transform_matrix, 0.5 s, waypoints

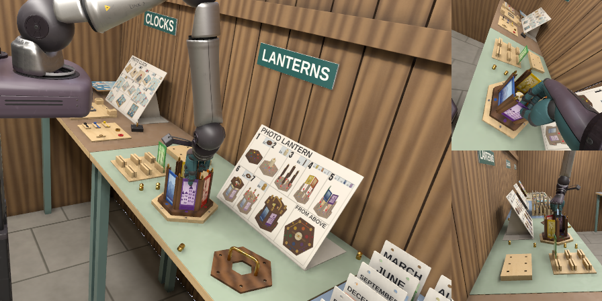R 444 -52 128, 3 7 -100, 34 94 8, 0, tips 15 38 124, 24 53 125, 3 52 125, -10 40 62, -20 35 59. Base. Camera -32 -948 646, 51 78 -37, 86 -48 16
matrix: -0.940 0.341 0.030 0.444 0.342 0.937 0.072 -0.052 -0.003 0.078 -0.997 0.128; gripper: 0.000; thumb: 0.015 0.038 0.124; index: 0.024 0.053 0.125; middle: 0.003 0.052 0.125; ring: -0.010 0.040 0.062; little: -0.020 0.035 0.059
base: 0.000 0.000 0.000

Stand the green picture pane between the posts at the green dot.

matrix: -0.940 0.341 0.029 0.444 0.342 0.937 0.072 -0.052 -0.003 0.078 -0.997 0.128; gripper: 0.027; thumb: 0.015 0.026 0.124; index: 0.024 0.068 0.125; middle: 0.006 0.067 0.125; ring: -0.010 0.040 0.064; little: -0.020 0.037 0.059
